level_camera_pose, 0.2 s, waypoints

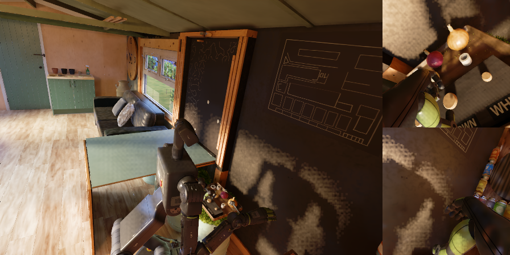R 518 831 839, 70 63 32, 66 -75 3, 70, tips 15 4 124, 21 89 125, 4 90 125, -12 90 122, -28 92 108. L 281 1138 1287, 1 100 0, -87 1 -49, 30, tips 16 -15 107, 16 -78 108, 6 -44 74, -10 -40 66, -21 -39 59. Base. Camera 1761, 4 37 93, 99 -11 0
R630708460570563532566425503070t500500500i500500500m500500500r500500500l500500500 L570784572501600500413501451030t500500500i500500500m500500500r500500500l500500500 B500500500

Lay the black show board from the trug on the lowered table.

R630708460571563532566425503070t500499500 L570786572500600501413500452030 B501500500
